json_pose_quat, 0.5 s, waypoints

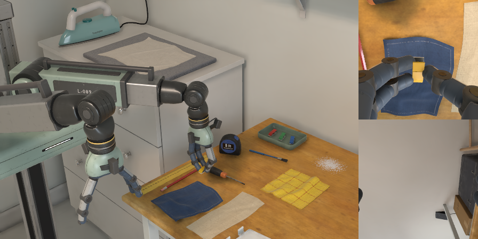R 626 23 275, 0 0 -100, 0 100 0, 126, tips 0 -75 146, 12 74 147, -12 74 147. L 467 458 97, 3 5 -100, 100 -5 3, 8, tips 0 13 146, 12 -12 147, -12 -13 146. Camera 1554 -523 1056, -68 56 -48, 66 75 -6
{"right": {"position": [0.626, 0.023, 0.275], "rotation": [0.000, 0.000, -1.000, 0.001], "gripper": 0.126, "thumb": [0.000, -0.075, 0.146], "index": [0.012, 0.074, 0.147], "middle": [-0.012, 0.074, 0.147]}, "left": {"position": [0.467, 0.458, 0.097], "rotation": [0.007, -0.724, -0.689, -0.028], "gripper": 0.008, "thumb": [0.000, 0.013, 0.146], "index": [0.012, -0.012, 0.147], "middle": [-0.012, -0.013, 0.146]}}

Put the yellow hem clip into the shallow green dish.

{"left": {"position": [0.457, 0.669, 0.121], "rotation": [0.070, -0.783, -0.600, -0.146], "gripper": 0.000, "thumb": [0.000, 0.003, 0.142], "index": [0.012, -0.004, 0.144], "middle": [-0.012, -0.005, 0.144]}}
